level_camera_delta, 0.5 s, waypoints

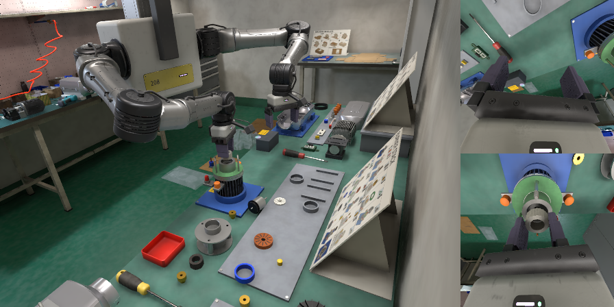R -53 451 916, 0 100 0, -35 0 -94, 39. L 159 405 1036, -1 100 0, -93 -1 -38, 94. Base. Camera 637, -4 45 89, 100 8 0

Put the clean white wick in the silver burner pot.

R499506500500500500462 L500500500 B500500500
